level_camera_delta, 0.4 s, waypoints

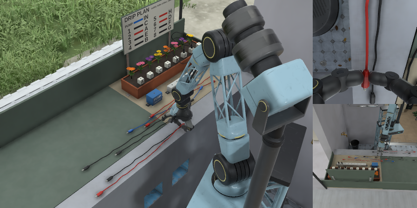R 139 1331 1357, 4 99 14, -71 -7 70, 6, tips 0 -14 157, 30 109 168, 0 16 159, -30 108 171. Camera 2276, 0 65 76, 100 0 0

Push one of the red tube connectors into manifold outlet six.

R509446527525523515494t500516491i500487507m500475485r500500500
